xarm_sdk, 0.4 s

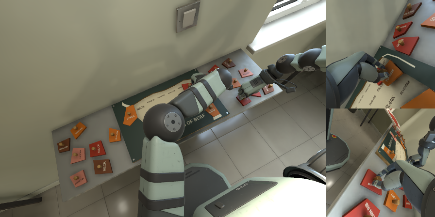R 384 -341 23, 0 0 -100, 17 98 0, 3, tips 12 28 105, 13 51 105, 6 37 60, -9 34 54. L 519 -174 44, 1 1 -100, -97 25 -1, 3, tips 13 -27 105, 13 -50 106, 6 -37 60, -8 -34 54. Base. Camera 231 108 649, 40 -13 -91, -44 -90 -6
right.set_servo_cartesian([384.1, -340.6, 23.0, -179.9, 0.3, 170.0])
right.set_gripper_position(34)
right.move_thumb(12.4, 28.1, 104.9)
right.move_index(13.0, 50.8, 105.2)
right.move_middle(5.7, 37.0, 60.0)
right.move_ring(-8.7, 33.9, 53.5)
left.set_servo_cartesian([519.3, -174.2, 44.3, -179.4, 0.7, -104.7])
left.set_gripper_position(36)
left.move_thumb(12.6, -27.4, 104.5)
left.move_index(13.3, -49.9, 105.7)
left.move_middle(5.5, -36.9, 60.0)
left.move_ring(-8.2, -33.7, 53.6)
base.move(0.0, 0.0, 0.0)

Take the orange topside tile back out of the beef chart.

right.set_servo_cartesian([384.2, -340.6, 22.9, -179.9, 0.3, 170.0])
right.set_gripper_position(0)
right.move_thumb(12.6, 30.9, 104.1)
right.move_index(13.0, 48.4, 104.9)
right.move_middle(5.6, 36.9, 59.8)
right.move_ring(-8.7, 33.9, 53.4)
left.set_servo_cartesian([518.1, -174.4, 46.7, -180.9, -1.9, -105.3])
left.set_gripper_position(0)
left.move_thumb(13.3, -29.6, 103.9)
left.move_index(14.0, -46.8, 105.0)
left.move_middle(5.5, -36.9, 59.8)
left.move_ring(-8.2, -33.7, 53.5)
base.move(-0.1, 0.0, 0.0)
